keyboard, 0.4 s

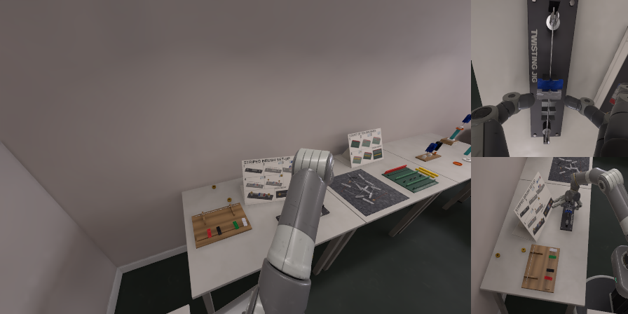R 431 791 626, -3 100 6, -34 -7 94, 50, tips 0 -37 159, 30 123 159, 0 36 161, -30 121 160. Camera 850, 0 55 84, 100 0 0

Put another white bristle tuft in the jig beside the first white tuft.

> a68 r30 s11 e1 index 0 1 -1
